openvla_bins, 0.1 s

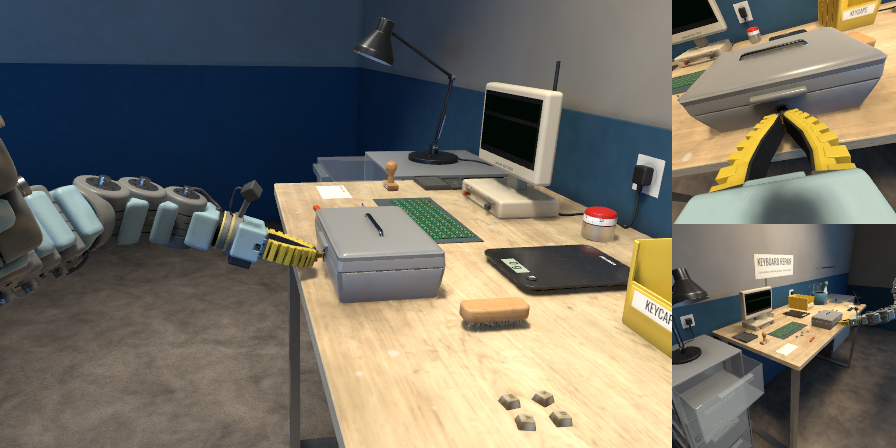R -41 54 914, 92 29 26, 19 26 -95, 1. Base. Camera 1250, 2 -95 -31

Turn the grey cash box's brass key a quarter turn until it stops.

128 128 128 128 128 129 51 128 128 128
